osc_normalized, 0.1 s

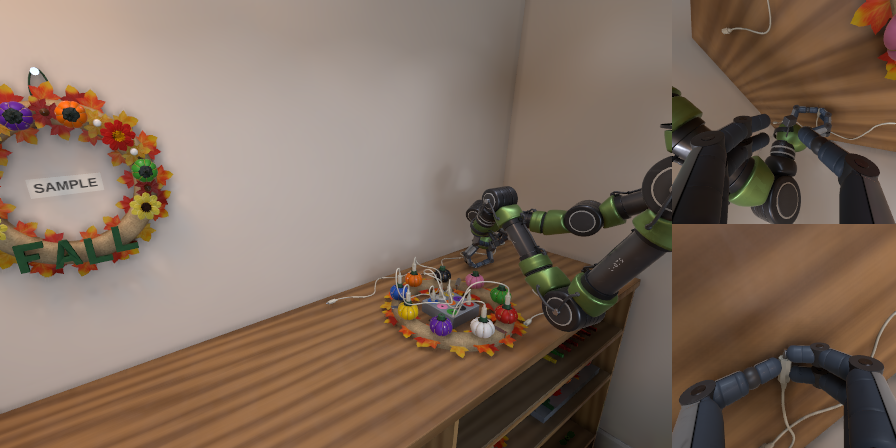R 721 -82 2, 12 24 -96, 44 85 27, 5, tips 0 -11 128, 12 11 130, -12 12 130. L 595 10 176, 17 -73 -67, 62 61 -50, 30, tips 0 24 145, 12 -23 147, -12 -23 147. Base. Camera -89 1071 630, 81 -50 -31, -53 -85 -3

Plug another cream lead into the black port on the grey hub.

[-0.004, -0.013, 0.004, 0.000, 0.000, 0.000, 1.00, 0.000, 0.000, 0.000, 0.000, 0.000, 0.000, 0.000, 0.000, 0.000, 0.000, 0.000, 0.000, 0.000, 0.000, 0.000, 0.52, 0.000, 0.000, 0.000, 0.000, 0.000, 0.000, 0.000, 0.000, 0.000, 0.000, 0.000, 0.000]
